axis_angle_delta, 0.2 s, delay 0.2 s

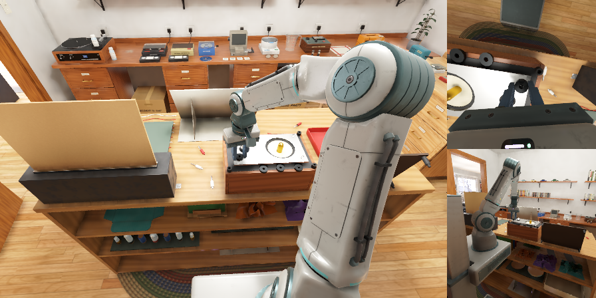R 527 62 177, 1 1 -100, -26 97 1, 28. Base. Head -3 45. Camera 5 146 736, 71 -4 -71, -5 -100 0

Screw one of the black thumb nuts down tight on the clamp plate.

position: -0.1 0.0 -1.0; rotation: -0.80 -0.56 0.20 0.1; gripper: 0.0
base: 0.0 0.0 0.0
